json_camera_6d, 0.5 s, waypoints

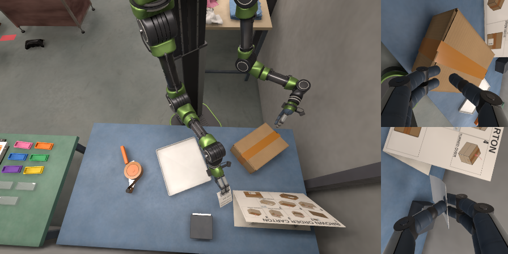R 164 315 860, 35 93 14, 31 3 -95, 0, tips 0 -4 143, 12 7 146, -12 7 146. L 531 -17 1043, -27 78 56, -45 41 -79, 14, tips 0 16 145, 12 -15 147, -12 -15 147. Base. Camera 1910, -3 -42 -91
{"right": {"position": [0.164, 0.315, 0.860], "rotation": [0.884, -0.378, 0.276, 0.308, 0.026, -0.951], "gripper": 0.000, "thumb": [0.000, -0.004, 0.143], "index": [0.012, 0.007, 0.146], "middle": [-0.012, 0.007, 0.146]}, "left": {"position": [0.531, -0.017, 1.043], "rotation": [0.850, 0.469, -0.240, -0.451, 0.412, -0.792], "gripper": 0.014, "thumb": [0.000, 0.016, 0.145], "index": [0.012, -0.015, 0.147], "middle": [-0.012, -0.015, 0.147]}, "base": [0.000, 0.000, 0.000]}

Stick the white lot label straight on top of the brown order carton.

{"right": {"position": [0.275, 0.202, 0.891], "rotation": [0.437, -0.776, 0.455, 0.597, -0.127, -0.792], "gripper": 0.001, "thumb": [0.000, 0.010, 0.135], "index": [0.012, -0.008, 0.138], "middle": [-0.012, -0.011, 0.137]}, "left": {"position": [0.531, -0.017, 1.043], "rotation": [0.850, 0.468, -0.240, -0.451, 0.412, -0.792], "gripper": 0.003, "thumb": [0.000, 0.009, 0.143], "index": [0.012, -0.008, 0.145], "middle": [-0.012, -0.009, 0.145]}, "base": [0.000, 0.000, 0.000]}
